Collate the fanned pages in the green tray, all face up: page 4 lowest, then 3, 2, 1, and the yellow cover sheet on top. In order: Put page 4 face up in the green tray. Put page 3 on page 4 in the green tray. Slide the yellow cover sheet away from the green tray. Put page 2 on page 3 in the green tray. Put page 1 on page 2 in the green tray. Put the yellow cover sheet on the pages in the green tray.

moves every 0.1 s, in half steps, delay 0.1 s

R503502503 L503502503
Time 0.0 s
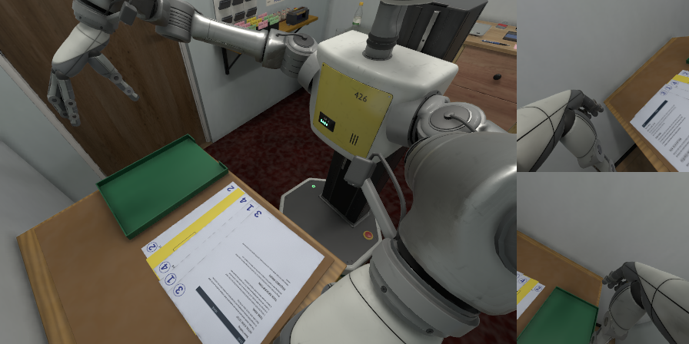C550 R417565355500600501419500442104t509490633i525612635m507613635r489613631e440552450 L511580256501600499581500558104t509510633i525388635m506387635r489387631e609572252

B497499501
B490496504
B481491508
R505496509 B471486511
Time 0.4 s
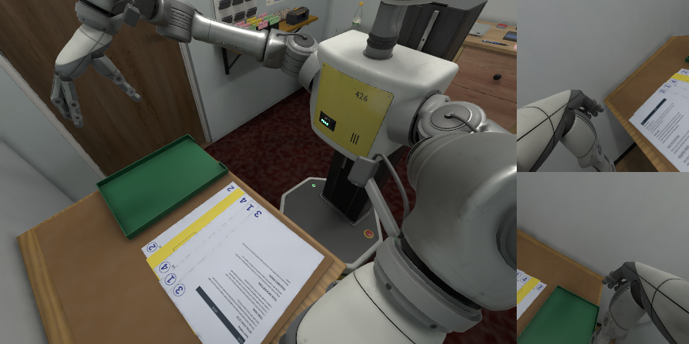C550 R420566356500600501419501441104t509490633i525612635m507613635r489613631e442552452 L515581259501600500580499559104t509510633i525388635m506387635r489387631e614572256

B462483514
B454480517
B444478515
B437479514
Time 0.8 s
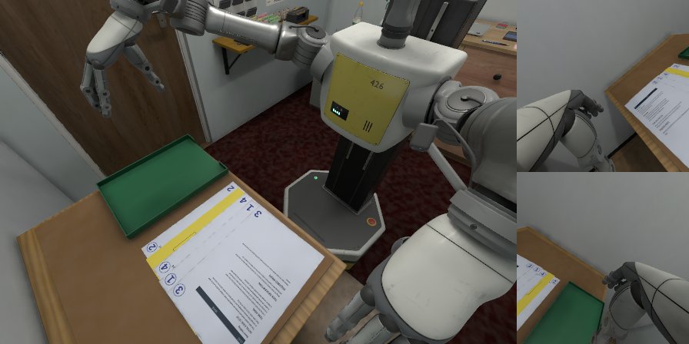C550 R434564361499600501423500436104t509490633i525612635m507613635r489613631e445553458 L533580269500600500577500564104t509510633i525388635m506387635r489387631e625572270

B434475521
B439472526
B443472528
B445472526
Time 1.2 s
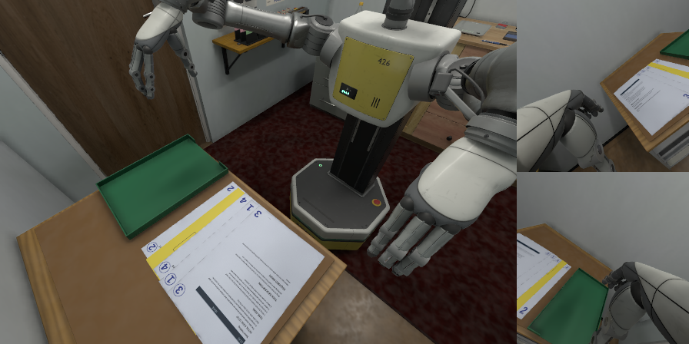C550 R449566379500600501427501432104t509490633i525612635m506613635r489613631e458554473 L554581293501600500573499568104t509510633i525388635m506387635r489387631e647574298

B448472523
B452474520
B457479517
B465484514
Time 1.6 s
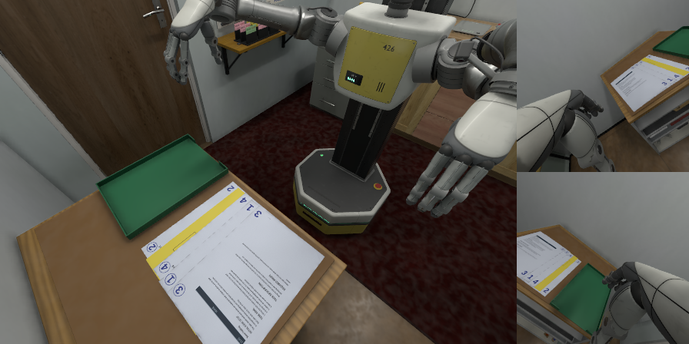C550 R463565395500600500431500428104t509490633i525612635m506613635r489613631e466554488 L574579316501600499569500573104t509510633i525388635m506387635r489387631e667574325

B473488511
B482492507
B492496503
hold
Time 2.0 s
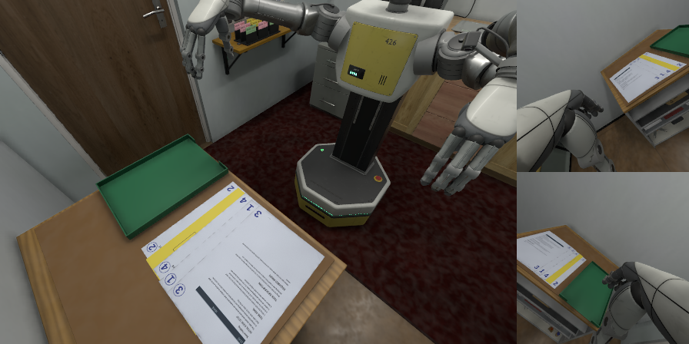C550 R470565401500600500433500425104t509490633i525612635m506613635r489613631e471554496 L583580325501600500567500575104t509510633i525388635m506387635r489387631e677574341

hold
hold
hold
hold
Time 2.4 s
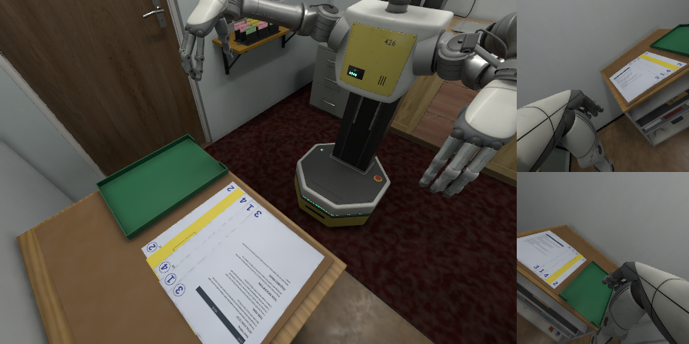C550 R469566400500600501433500426104t509490633i525612635m506613635r489613631e470554496 L582580324501600500567499575104t509510633i525388635m506387635r489387631e677574341

hold
hold
R501502502
Ri499500500m500496500
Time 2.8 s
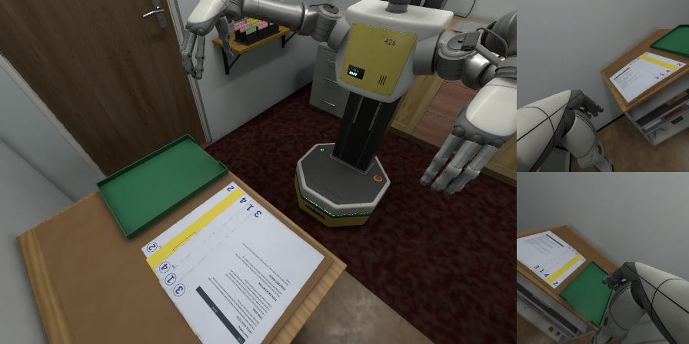C550 R469565400500600501433500426104t509490633i525612635m506613635r489613631e471554496 L582580324501600500567500575104t509510633i525388635m506387635r489387631e677574341

Ri497500500m499475496r499483501
Ri494500500m499446477r499454491
Ri493500499m500444458r500435460
Rm501466455r501452443
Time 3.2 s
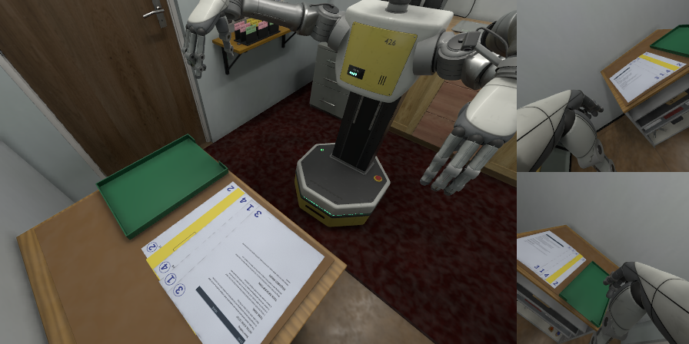C550 R469565400500600500433500426084t509490633i520612635m506569621r488577627e471554496 L582580324501600500567500575104t509510633i525388635m506387635r489387631e677574341

Rm501488473r502480454
Rm501497490
Rm500499494r500500494
hold
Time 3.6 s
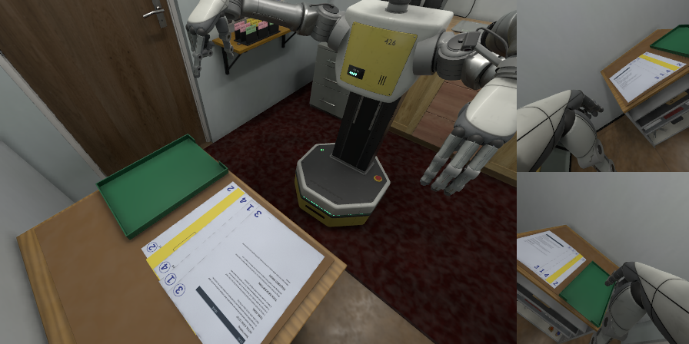C550 R469565400500600500433500426073t509490633i517612634m507547585r489543573e471554496 L582580324501600500567500575104t509510633i525388635m506387635r489387631e677574341

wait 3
Lt501495501i500497499m500499500
Lt504473505i501484493m500490499r500496499
Lt511435500i503469481m499475495r498487496
Lt517408479i503465474m499463487r495468484
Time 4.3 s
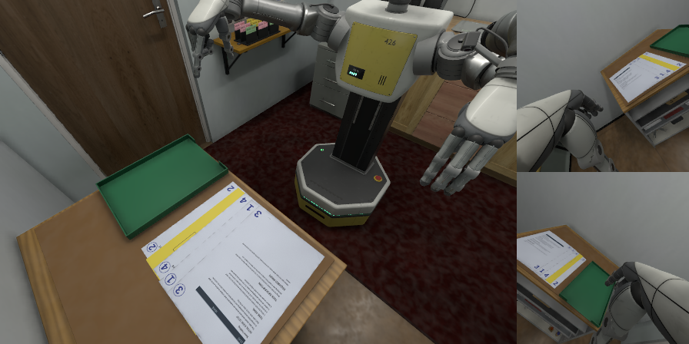C550 R469565400500600500433500426073t509490633i517612634m506547581r489543572e471554496 L582580324501600500567500575098t511494637i526377631m507381635r489384631e677574341

Lt517416465i503475478m498461478r494468482
Lt511449469i501487488m499479485r494473480
Lt504481485i501494494m499490491r497490491
Lt501495495i499499498m500498498
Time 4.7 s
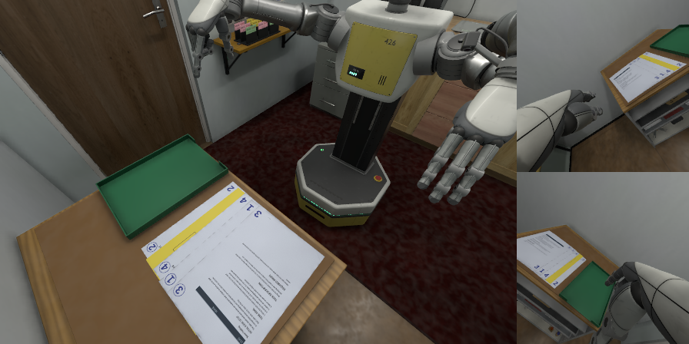C550 R469565400500600500433500426073t509490633i517612634m506547581r489543572e471554496 L582580324501600500567500575042t528403609i528350610m505340616r482349612e677574341

Lt499505500i492526520m499521514r500512510
Lt497520497i490562531m499580518r503554522
Lt494541489i492585521m501607481r506597498
Lt494544484i497567506m503582450r507591456
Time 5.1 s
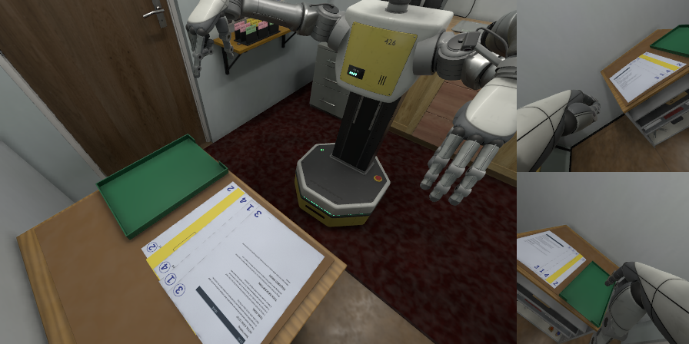C550 R469565400500600500433500426073t509490633i517612634m506547581r489543572e471554496 L582580324501600500567500575003t527411606i519390635m504395635r483384629e677574341

Lt497528482i501542497m502534452r505550442
Lt499511487
Lt500505495
Lt500503497i501505499m500500498
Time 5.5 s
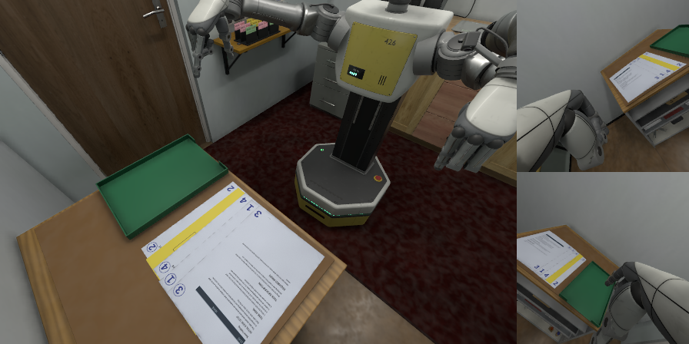C550 R469565400500600500433500426073t509490633i517612634m506547581r489543572e471554496 L582580324501600500567500575000t523449590i518444636m506453582r489456574e677574341

Li501503499
Lt500501499
hold
R501502502
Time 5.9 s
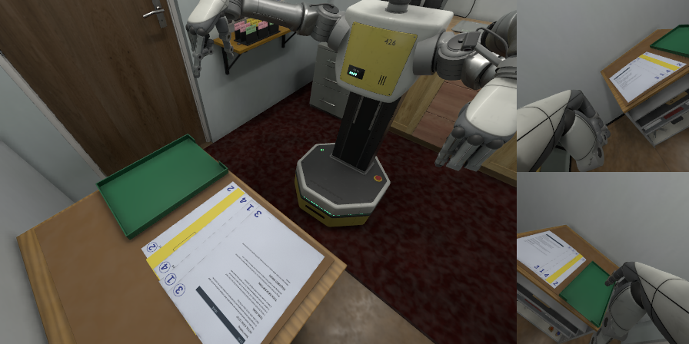C550 R469565400500600500433500426073t509490633i517612634m506547581r489543572e471554496 L582580324501600500567500575000t523452587i519450634m506453580r489457572e677574341

R501510502e500508496 L501510504e495508498
R501524502e500524496 L501524504i499498501e495524498
R501538502e500536496 L501538502e495536498
R501550502e499542498 L500550500e497544499
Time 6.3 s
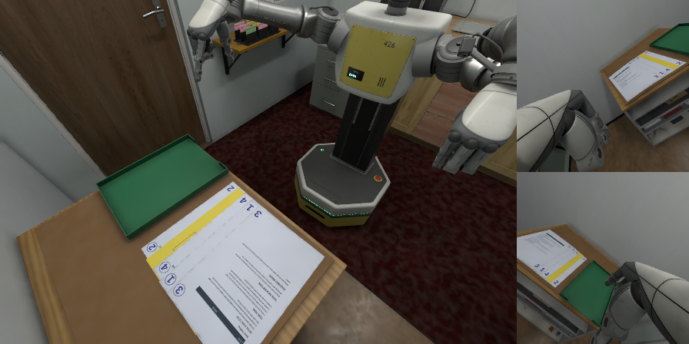C550 R469569400500600500433500426073t509490633i517612634m506547581r489543572e470556496 L582584325501600500567500575000t522452587i519449634m506453580r489457572e677576341

R501548502e499540498 L501548502e497542499
R501538504e500536496 L501538504e495536498
R501534504e502534495 L501532504e495534498
R501540502e502538495 L501538502e495538498
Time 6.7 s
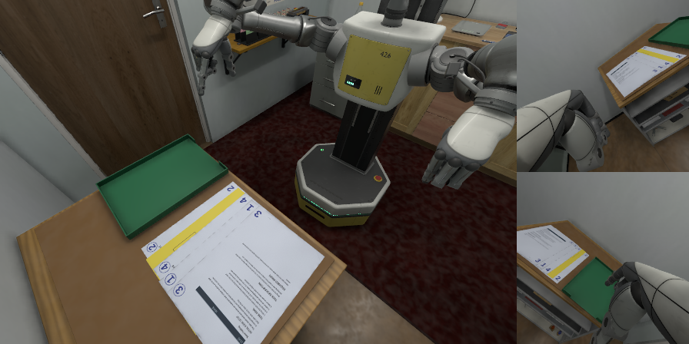C550 R469578400500600500433500426073t509490633i517612634m506547581r489543572e470565496 L582593324501600500567500575000t523452587i519448634m506453580r489457572e678585341

R501542502e502542495 L501544502e495542498
R501544502e500544494 L501544502e495544498
R501538502e500538496 L501536502e493538498
R501536502e502534495 L501534502e493536498
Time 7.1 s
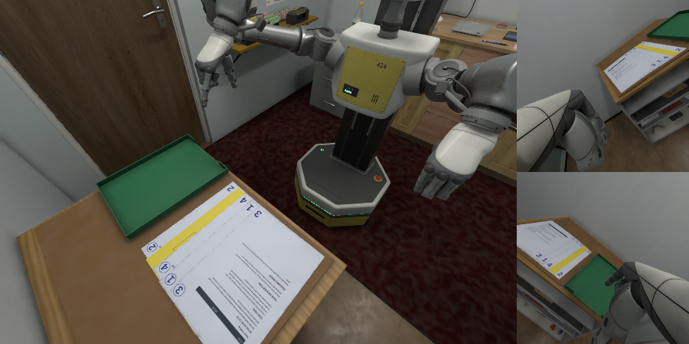C550 R469588400500600500433500425073t509490633i517612634m506547581r489543572e470576496 L582603324501600500567500575000t523452587i519448634m506453580r489457572e677596341

R501530504e503534492 L501532504e490536497
R501518502e503524492 L501520502e490526497
R501506502
hold
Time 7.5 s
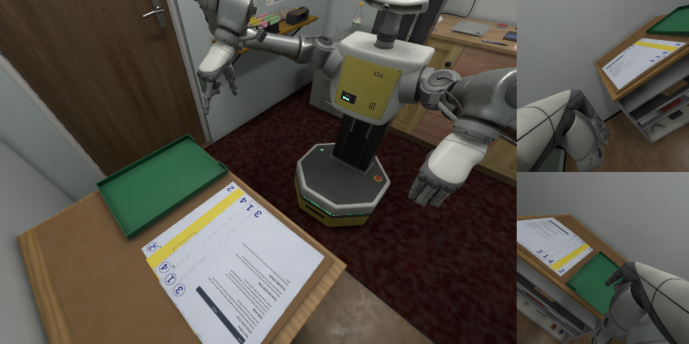C550 R469592400500600500433500425073t509490633i517612634m506547581r489543572e471581496 L582607324501600500567500575000t523452587i519448634m506453580r489457572e677601341

hold
hold
hold
hold
hold
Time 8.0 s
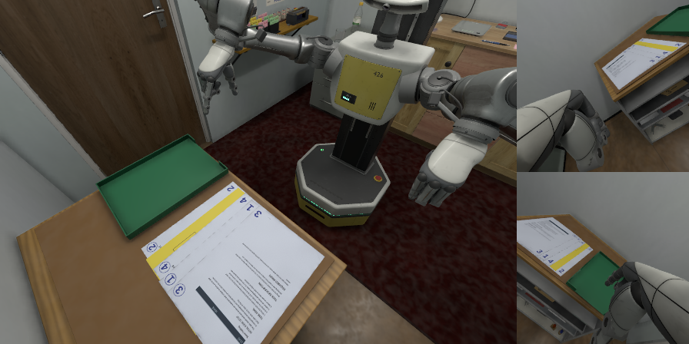C550 R469593400500600500433500426073t509490633i517612634m506547581r489543572e471581496 L582607324501600500567500575000t523452587i519448634m506453580r489457572e677601341

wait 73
R506508493498500501500t501504501i500495502 L492502497499502503500
R510514481497500503500t500505501i499492502m500500499r500500499 L479504491500506506500
R514524463494502507500t500509502i500488503m500500497r500501497 L461510481501510513500
R521534447490502508500t500502500i500499500m501500500r501500500 L444512472501514519500
R526544434489502511500t500503500i500499500m500499500r501500500 L433514465500518523500
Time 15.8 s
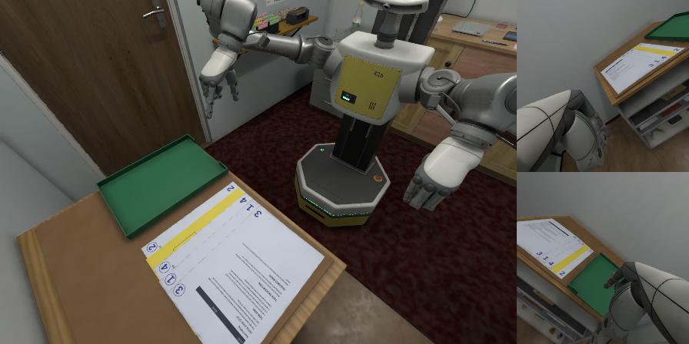C550 R471595396497600498433497426064t510495634i516604636m506547579r489543571e471582493 L577608322496600500570503572000t523452587i519448634m506453580r489457572e674604340

R530548427487502511500t500498499i500505499m500500501r500500501 L426516464499520526500
R531550424485502512500 L423518461498520529500
R530550427485502512500 L421518462499522530500
R530550427486502514500t500499500 L421516462498522529500
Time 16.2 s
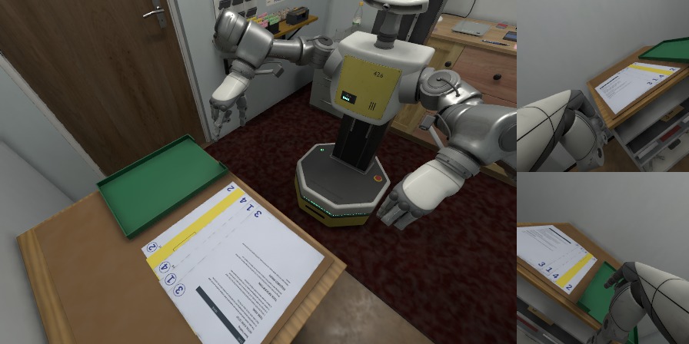C550 R476605379489599489432485428065t510496634i516607636m507547580r489544571e472586482 L560611313478598503578516561000t523452587i519448634m506453580r489457572e667613338

R529550425486504514500 L421516462500520528500
R530550427485502512500 L420516460501520530500
R527552432486502509500e522534440 L420516460499520530500
R522554440490502508500e522540445 L420516460498520529500
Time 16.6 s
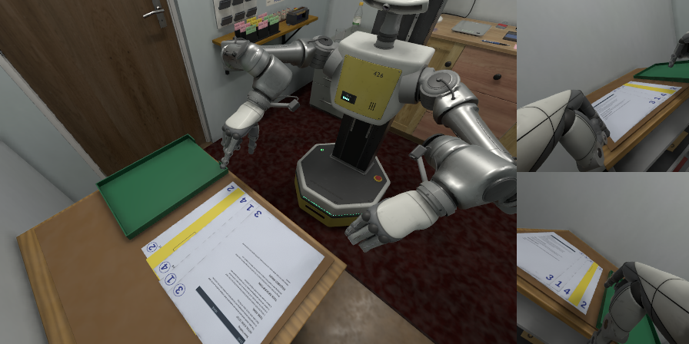C550 R483617360479596479433470432066t510495634i516608636m507547580r489544571e477593467 L540615303457590509582534546000t523452587i519448634m506453580r489457572e652625338

R518554451e521534454 L421516462498520529500
R515556460496500501500 L422518463498520529500
R513554467 L426520464499518526500
R510544475498500501500 L437526470500514522500
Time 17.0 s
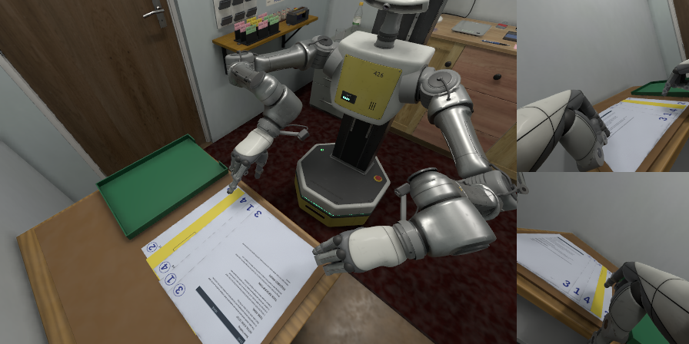C550 R487630349476594476433467433066t510495634i516608636m507547580r489544571e481600458 L522618294443580517580550533000t523452587i519448634m506453580r489457572e635628339

R507532485 L454536481499510515500
R504520494 L475544490499506509500
R502512499 L490544497
L498538501
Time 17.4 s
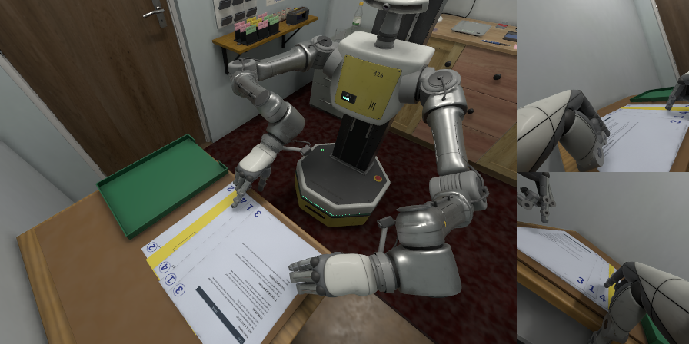C550 R488635345476594476434466433066t510495634i516608636m507547580r489544571e483602456 L514625290437574522577557528000t523452587i519448634m506453580r489457572e627630341

L499528503
L500516504
L500508504
L501504504
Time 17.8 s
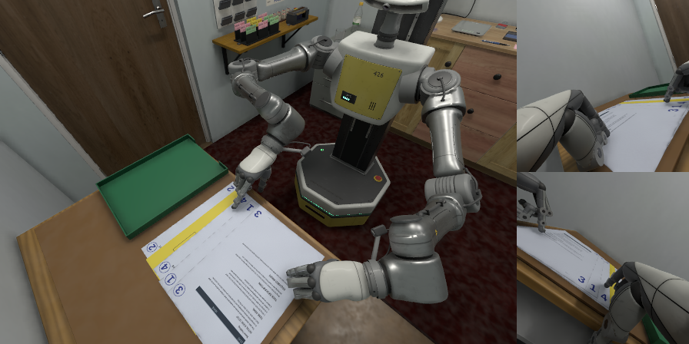C550 R488636345476594476434466433066t510495634i516608636m507547580r489544571e483602456 L513632290436574522577558528000t523452587i519448634m506453580r489457572e626633342

hold
hold
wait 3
R500500504 L500498506
hold
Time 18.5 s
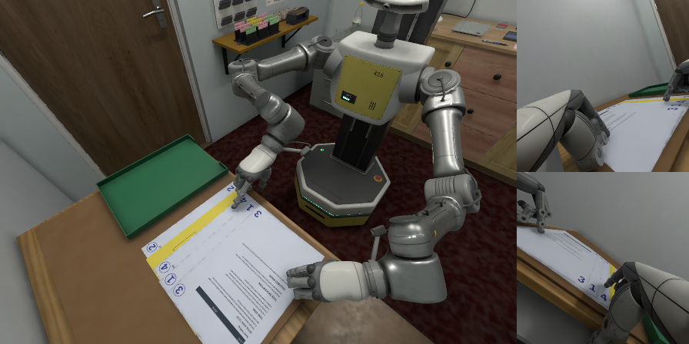C550 R488636345476594476434466433066t510495634i516608636m507547580r489544571e483602456 L513632290437574522577558528000t523452587i519448634m506453580r489457572e627634342

L501500504
hold
R501502502
hold
R501508504 L500508504
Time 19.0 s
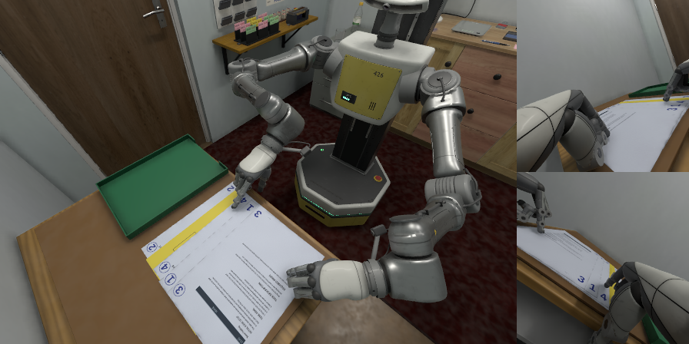C550 R488636345476594476434466433066t510495634i516608636m507547580r489544571e483602456 L514632291437574522577558528000t523452587i519448634m506453580r489457572e627634342

R501512504 L500514504
R499510503 L501510502
Ri500499500 L501502502
hold
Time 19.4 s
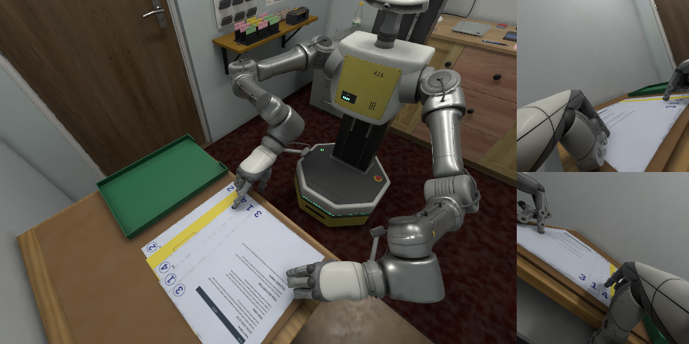C550 R488637346476594475434465434066t510495634i516608635m507547580r489544571e482603456 L514633291436574522577558528000t523452587i518448635m506453580r489457572e627635343

Ri500498500
hold
R500504511
R502504523i500497501 L501504502
R503504537
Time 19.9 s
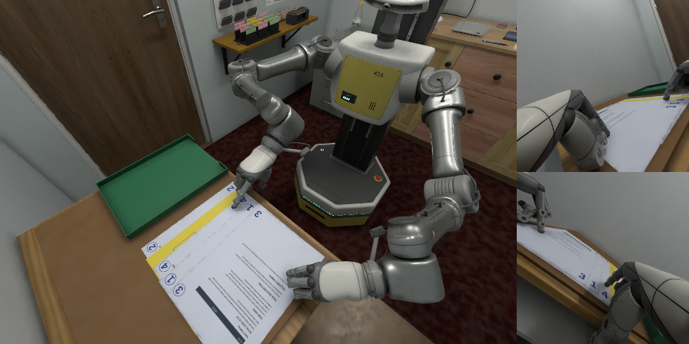C550 R488637347476594475434465434067t510495634i517610635m507547580r489544571e482603457 L514634291436574522577558528000t523452587i519448635m506453580r489457572e627635343

R503506548
R503506552i499495502
R505506552
R505506552i499493502
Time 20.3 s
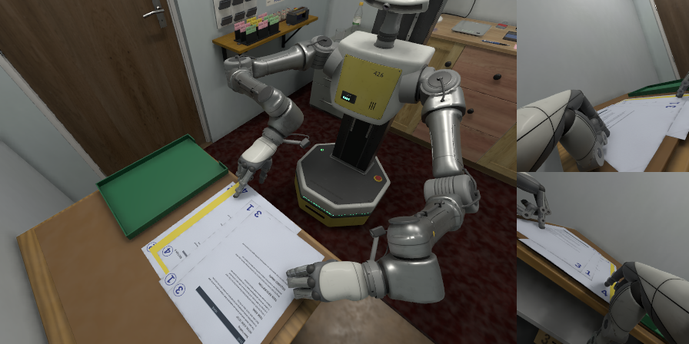C550 R489638358475594475434465434068t510495634i516611635m507547580r489544571e477603466 L514634291436574522577558528000t523452587i518448635m506453580r489457572e627635343

R504506550i499492502
R502506540i500491502e489506521
R502504527500502500500i500490502
R502500516491500510500i500490502
